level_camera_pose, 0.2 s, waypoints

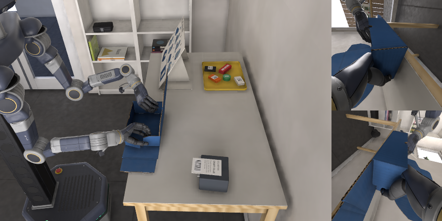R -131 931 892, 87 50 -3, 5 -3 100, 24, tips 15 26 124, 21 64 125, 4 65 125, -13 65 122, -28 67 109. L -104 936 1119, 74 67 -9, 9 3 100, 12, tips 15 -36 124, 21 -63 125, 4 -63 126, -13 -60 123, -28 -60 109. Base. Camera 1768, -3 65 76, 100 5 0
R467733473587550497505497600024t500500500i500500500m500500500r500500500l500500500 L474734530574567491509503600012t500500500i500500500m500500500r500500500l500500500 B500500500

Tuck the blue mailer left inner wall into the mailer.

R468733473587549498505496600023m500499500 L476736529574567492509503600000t501488496i500507498m501504499r500502498l500501500
